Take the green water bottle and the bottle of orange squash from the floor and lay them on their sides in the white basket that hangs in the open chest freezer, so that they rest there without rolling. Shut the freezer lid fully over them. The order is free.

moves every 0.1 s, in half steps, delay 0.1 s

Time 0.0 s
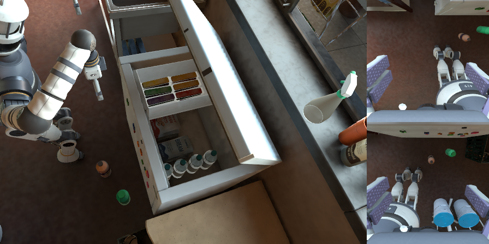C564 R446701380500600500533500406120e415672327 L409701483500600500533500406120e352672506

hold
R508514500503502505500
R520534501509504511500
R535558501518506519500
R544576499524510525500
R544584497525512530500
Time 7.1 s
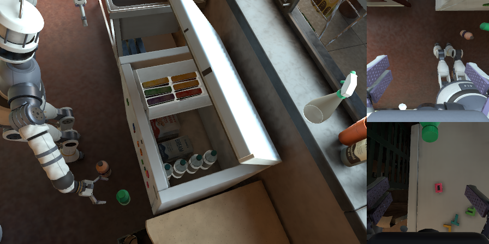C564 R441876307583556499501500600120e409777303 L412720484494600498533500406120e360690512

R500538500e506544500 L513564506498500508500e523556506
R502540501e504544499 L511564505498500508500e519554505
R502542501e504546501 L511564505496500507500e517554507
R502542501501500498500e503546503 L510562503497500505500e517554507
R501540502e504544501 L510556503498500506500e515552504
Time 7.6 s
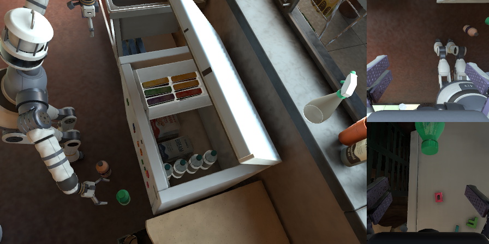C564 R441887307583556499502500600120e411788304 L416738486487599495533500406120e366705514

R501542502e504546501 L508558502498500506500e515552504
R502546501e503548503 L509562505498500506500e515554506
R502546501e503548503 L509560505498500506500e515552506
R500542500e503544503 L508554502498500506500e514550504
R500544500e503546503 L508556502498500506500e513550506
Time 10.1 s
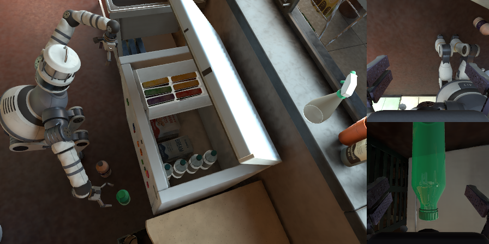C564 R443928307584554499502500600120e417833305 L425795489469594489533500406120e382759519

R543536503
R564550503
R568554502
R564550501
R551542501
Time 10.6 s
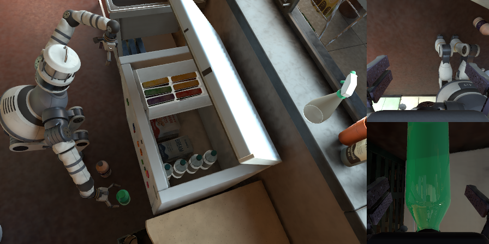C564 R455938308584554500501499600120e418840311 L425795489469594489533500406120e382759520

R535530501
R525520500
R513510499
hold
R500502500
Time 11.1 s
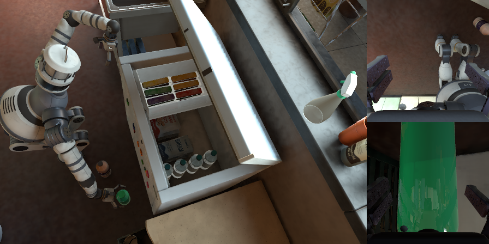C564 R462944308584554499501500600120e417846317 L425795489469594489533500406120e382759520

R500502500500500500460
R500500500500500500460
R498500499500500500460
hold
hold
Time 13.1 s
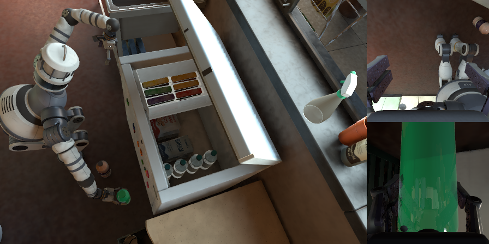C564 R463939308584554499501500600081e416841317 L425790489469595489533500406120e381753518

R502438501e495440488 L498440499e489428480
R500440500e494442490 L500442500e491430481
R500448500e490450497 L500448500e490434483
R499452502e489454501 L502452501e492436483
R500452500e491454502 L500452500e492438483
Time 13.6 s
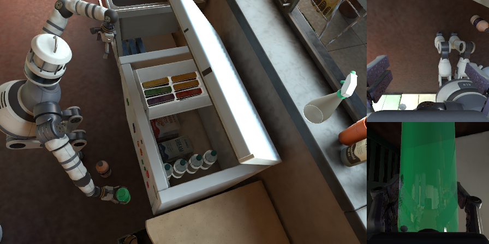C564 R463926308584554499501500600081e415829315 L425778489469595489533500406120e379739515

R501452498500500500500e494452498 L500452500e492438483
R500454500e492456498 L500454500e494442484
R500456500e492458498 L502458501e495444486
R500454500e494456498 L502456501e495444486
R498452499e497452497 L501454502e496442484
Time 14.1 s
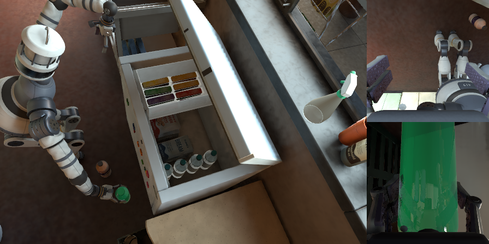C564 R463915308584554499501500600081e413818315 L425766489469595489533500406120e378724511

R496454499e495452495 L500454500e496440482
R496462499e492460500 L500460500500500500500e496446484
R496474499e487474509 L500474500e498456491
R496488499499500502500e492488508 L502488501e501476496
Le501490498
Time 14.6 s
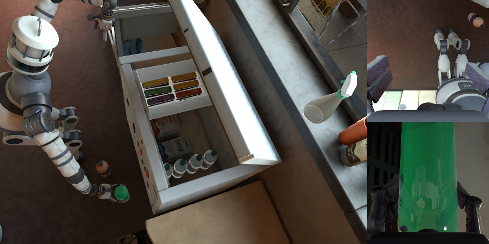C564 R462906308584554499501500600081e411808315 L425757489469594489533500406120e377711507

hold
L500498500500500500500
hold
hold
R502474509504490493500
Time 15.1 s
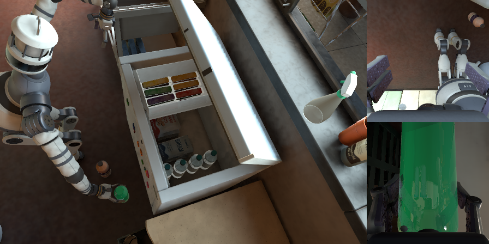C564 R462906308584555499501500600081e411807316 L425757489469594489533500406120e377710507

R504446518506480485500
R505416526510468478500
R504398532513460475500
R501382535516456471500
R498378539517456469500
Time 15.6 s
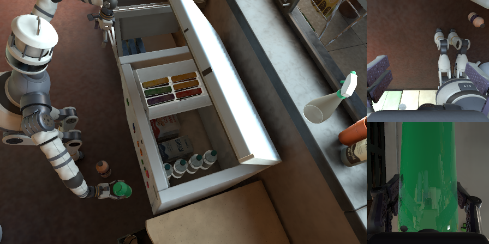C564 R463886314589540524476495597081e414796306 L425757489469594489533500406120e377710507

R493372540517454467500
R491370539517454467500
R488370538519456468500
R483370539519458468500
R481370540518458465500
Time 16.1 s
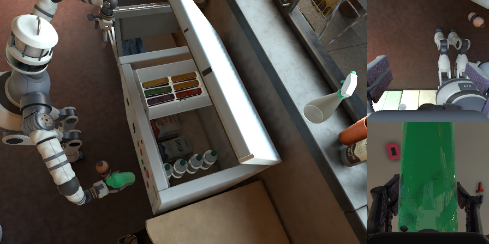C564 R460855324580513558442494581081e414780297 L425757489469594489533500406120e377710507

R477370539516458465500
R475372539516458463500
R474374536516458463500
R474376536516458463500
R474380536516460463500
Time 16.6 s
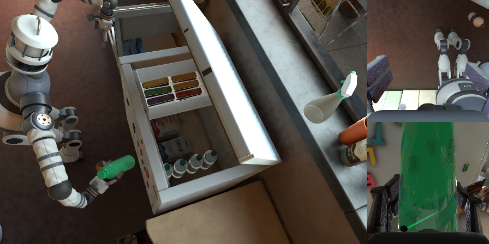C564 R455824333556485581418506557081e410767291 L425757489469594489533500406120e377710507

R472382536515462460500
R472386536513462460500
R474388536511462459500
R476390537511462459500
R476394535511464459500
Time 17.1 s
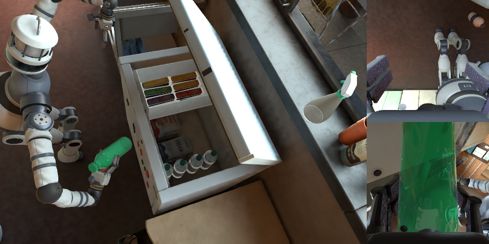C564 R449799341524466591410528534081e404760288 L425757489469594489533500406120e377710507

R476396535509466459500
R477398537506468456500
R479400538504468455500
R481402538504470455500
R485406540502472455500
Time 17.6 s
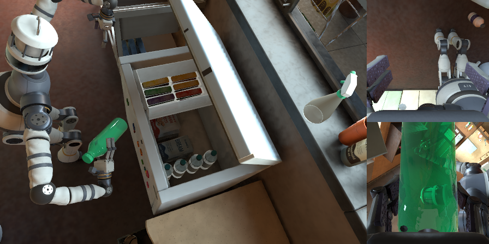C564 R444772352481462591421561509081e400756286 L425757489469594489533500406120e377710507

R488410544500474454500
R493412548497476451500
R500418554495480451500
R509424560493486450500
R521434570490490452500
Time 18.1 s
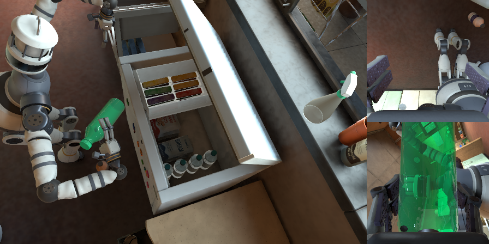C564 R443753363453479586449586493081e406756288 L425757489469594489533500406120e377710507

R533442577488494451500
R545452587484500452500e580486551 Le500500500
R555462594482506452500
R562472600481510454500
R569478604481512454500
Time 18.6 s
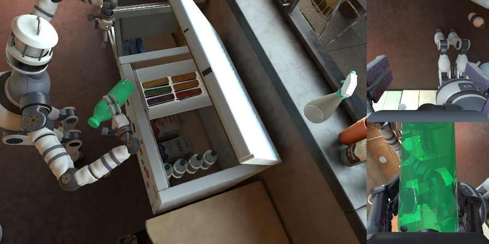C564 R453741383448513584488597478081e425752299 L425757489469594489533500406120e377710507

R575486607479516455500
R580490609477518454500
R583494607477520454500
R585498606475522456500
R584502603475524456500e529448593
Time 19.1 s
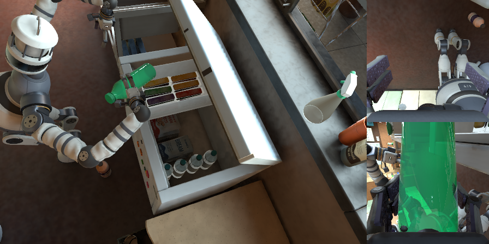C564 R472738408468546583520589458081e441741320 L425757489469594489533500406120e377710507

R584506603475524456500
R583510599474524458500
R582516595474524458500
R579520592472526457500
R578526587472526457500
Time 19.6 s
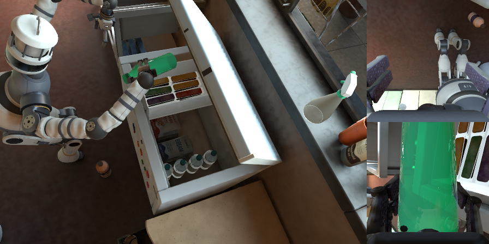C564 R492740432502570572537566435081e447728345 L425757489469594489533500406120e377709507

R575534582472526459500
R572546578472526459500
R568568572471526461500e485516610
R561590564472524466500
R552614551476518475500
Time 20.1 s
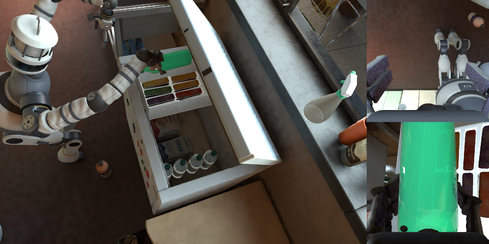C564 R510752451538579548537535414081e444724374 L425757489469594489533500406120e377709507

R542628536482512483500
R532636519491506494500
R523638508498502501500
R515624500498500506500
R507604498498500506500
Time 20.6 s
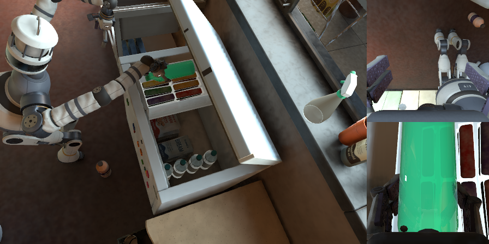C564 R518783458547580537533523408081e443739388 L425757489469594489533500406120e377710507

R503574497
R501556498
R501538498
R498528499498500499500
R498516499
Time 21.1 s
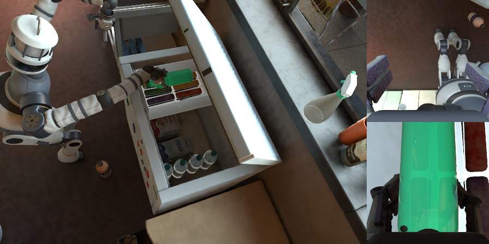C564 R519798458545582536532523408081e445747389 L425757489469594489533500406120e377710507

hold
hold
hold
hold
R500506500
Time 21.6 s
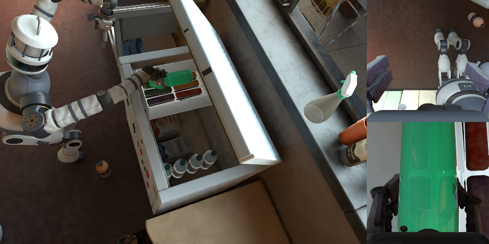C564 R518799458546582536532522408081e445748389 L425757489469594489533500406120e377710507

R500512500
hold
hold
R500514500500500500514
R500514500500500500513 L500500500
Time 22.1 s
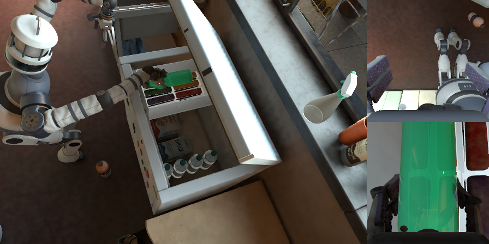C564 R518799458546581536532522408081e445748389 L425757489469594489533500406120e377710507

hold
R500512500499500502500
hold
hold
hold
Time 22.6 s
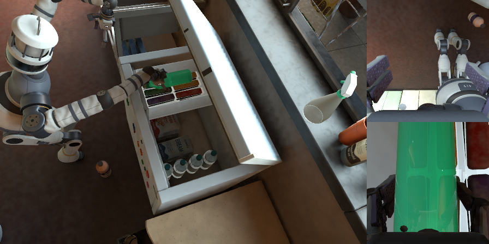C564 R518801458545582535532522408094e445749390 L425757489469594489533500406120e377710507

hold
R504474493502500501500e506494485
R506442487e506476479
R498410485501500498500
R483392487499500498526 L500500500
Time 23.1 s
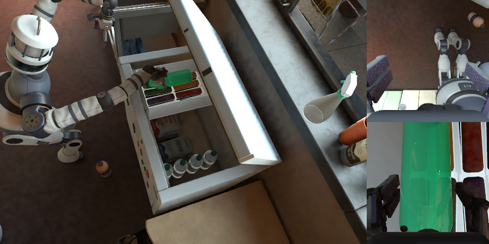C564 R519794456545581536532523408094e446747387 L425757489469594489533500406120e377710507

R468384487500500500500
R462384481501500502500
R457388476504498507500
R454392469509496513500e496446445
R448398461516494519500
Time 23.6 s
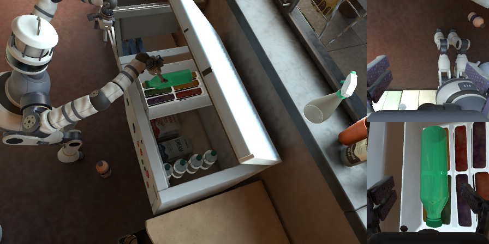C564 R509763451543581539532527409120e444726375 L425757489469594489533500406120e377710507

R443410451518492526500
R436432445521490530500
R433452441522490535500
R432472436523490537500
R433484434523490539500e507524405
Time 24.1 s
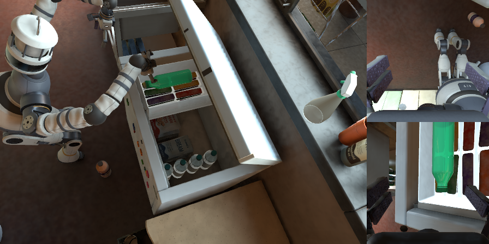C564 R496748440524580555530547417120e444721358 L425757489469594489533500406120e377710507

R432492430521492539500e505534406
R431498427520492541500
R429506425520492541500
R428512422520492543500
R428518421518494542500
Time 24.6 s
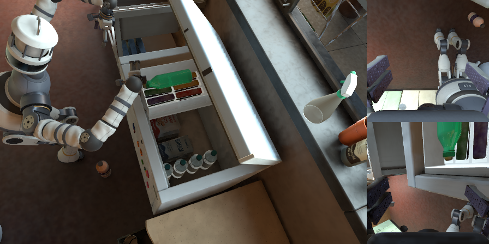C564 R476747421495570571515571431120e442730328 L425757489469594489533500406120e377710507

R429524419516496542500
R433534420516498542500
R437546419515498543500
R445560421515500543500
R450572424513504543500
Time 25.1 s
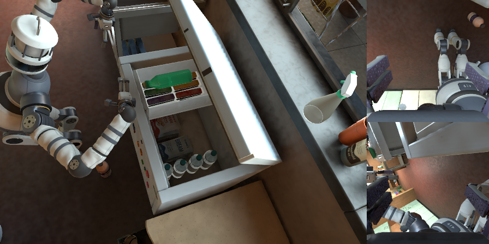C564 R462754403476555580492581442120e434741310 L425757489469594489533500406120e377710507

R457582428511508542500
R464592432511508542500
R469600438510510540500
R474604443508514539500
R477608446506516539500
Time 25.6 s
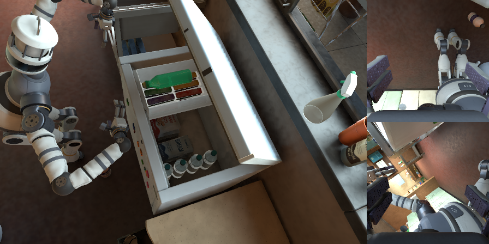C564 R451778385468533589457578455120e416755293 L425757489469594489533500406120e377710507

R481612449503516536500
R482612452501518534500
R481614454499520533500
R479614455498522531500
R478612457496522530500
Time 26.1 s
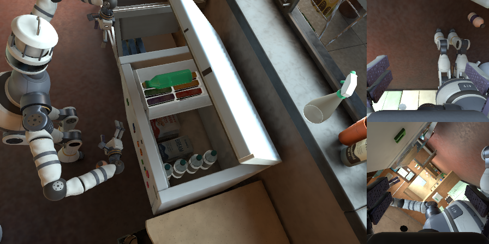C564 R447803375474522594432565466120e411758290 L425757489469594489533500406120e377710507

R476612458494522529500
R477612456490524528500
R474612458488524528500
R472612457487524525500
R468612456487526525500
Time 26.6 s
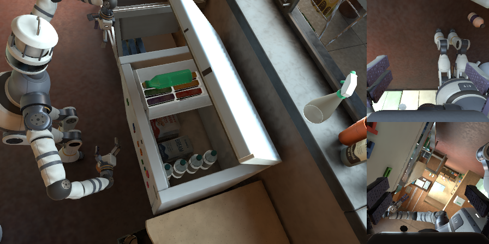C564 R440833363490522597411542481120e413764292 L425757489469594489533500406120e377710507

R466612456485526525500e511538513
R464612457483526526500
R461612459481526526500
R461612459479526523500
R459612460477526523500
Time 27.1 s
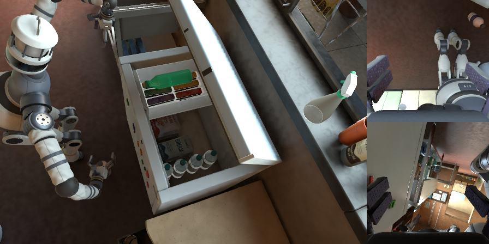C564 R432858354503531595403522496120e416772296 L425757489469594489533500406120e377709507

R457610461478528521500
R454608463478528521500
R450610462476528520500
R451606466476526518500
R458588472479524515500
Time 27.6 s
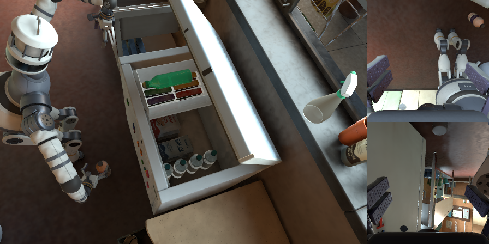C564 R420885344517548586402505517120e415789302 L425757489469594489533500406120e377709507

R466566479483518510500
R481536487488512505500
hold
R500504500
hold
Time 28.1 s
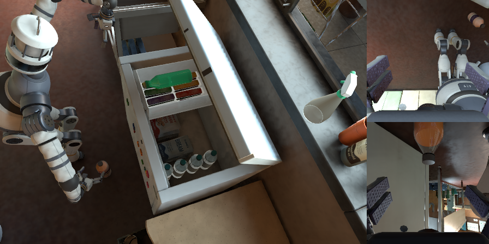C564 R414897341523557579404500527120e410797305 L425757489469594489533500406120e377709507

hold
hold
R498502499 L500504500
R498512499499500502500e500512500 L500514500e503516503
R496526499e502526501 L502530501499500502500e504534507
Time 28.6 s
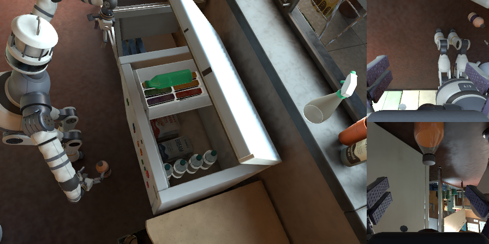C564 R414897341523558579404500527120e410797305 L425757489469594489533500406120e377710507

R496542499e505542505 L502544501e507550512
R498552499e501554511 L502554501e506558516
R500552500e501556511 L500552500e504558518
R500548500500500500500e502550507 L500548500e504556516
R500546500e505546503 L500544500e505554514
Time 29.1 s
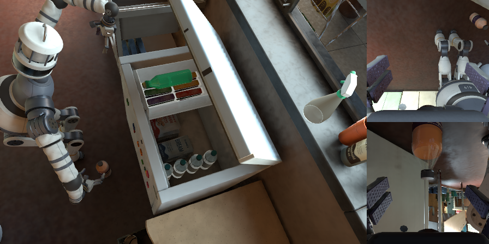C564 R413908340522558579404499527120e410808307 L425769489468594489533500406120e378721510

R500548500e505548503 L500548500e507558514
R500548500e506548502 L500548500e506560516
R500548500e505548503 L500548500e506562516
R502546501e506546502 L500546500e507560514
R502546501e508546502 L500546500e508560515
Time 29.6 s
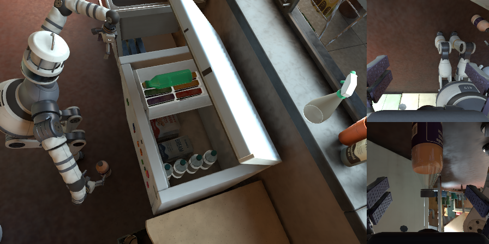C564 R413920340522558579404499527120e411820308 L425781489468594489533500406120e380735514

R502546501e508546502 L500544500e508560515
R502546501e508548502 L500544500e508562515
R502540501e511542499 L500540500e507560514
R502530501e517532492 L498530499500500500500e507554512
R504516501501500498500e512518493 Le504536507
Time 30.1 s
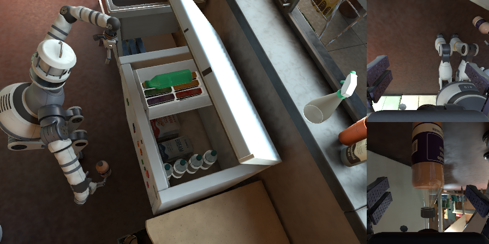C564 R414931341522558579404500527120e413832308 L426792489469594489533500406120e381750518

Re507508498
hold
L500502500500500500500
hold
hold
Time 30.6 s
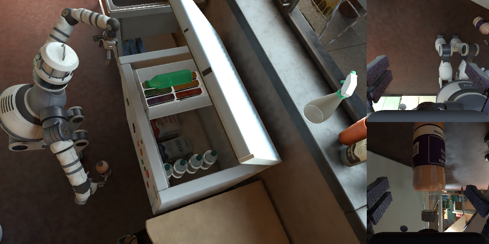C564 R414932341522557579404500527120e415834307 L425792489469594489533500406120e382755518

R503518519 L500502500
R509536542
R514554562
R515560566
R514554562
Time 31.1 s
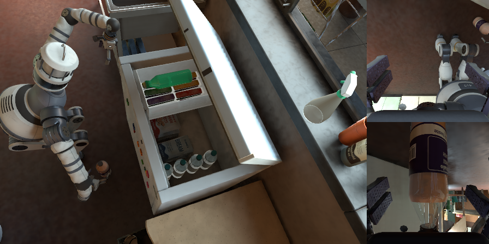C564 R416939349522557579404500527120e414839312 L425792489469594489533500406120e382755519

R511544551
R509532536
R506522522
R503512511
hold
